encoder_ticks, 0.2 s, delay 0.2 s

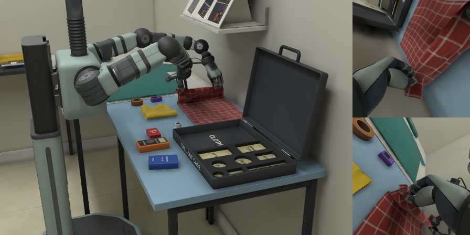R joints 115 2 57 82 13 -15 -79, 516 150 871, 18 13 -97, 7 99 15, 0, tips 13 35 103, 18 47 105, 4 47 105, -10 42 103. L joints 109 6 3 38 -39 -48 -59, 683 149 870, 25 16 -96, -15 98 13, 0, tips 14 -35 103, 18 -48 105, 3 -47 105, -11 -44 102. Torso joints 613. Base. Camera -77 -1637 1484, 28 89 -37, 95 -31 -2
3352,2073,2700,2985,2198,1873,1148,0,13,35,103,18,47,105,4,47,105,-10,42,103,3291,2117,2079,2480,1608,1497,1381,0,14,-35,103,18,-48,105,3,-47,105,-11,-44,102,613,0,0,2048

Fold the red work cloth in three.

3343,2132,2681,3026,2159,1870,1110,0,13,38,102,17,43,104,4,45,105,-10,42,103,3291,2068,2057,2482,1628,1519,1381,0,14,-47,98,18,-40,102,4,-44,103,-11,-44,102,613,0,0,2048
